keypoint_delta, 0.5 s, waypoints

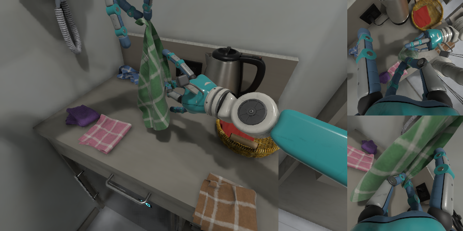R -9 213 359, -69 13 71, 72 -1 70, 0, tips 0 -6 126, 76 0 122, 0 5 127, -75 0 122. L -58 59 346, 35 90 26, 90 -24 -36, 0, tips 0 9 124, 85 0 117, 0 -4 123, -76 0 122. Base. Head 13 41. Camera 533, 0 66 75, 100 0 0

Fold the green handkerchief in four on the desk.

R513476506490540472486540476t500523485i501500500m500465477r500500500 L476499497514497486511497500t500491494i500500500m500513492r500500500 B500500500 E501500
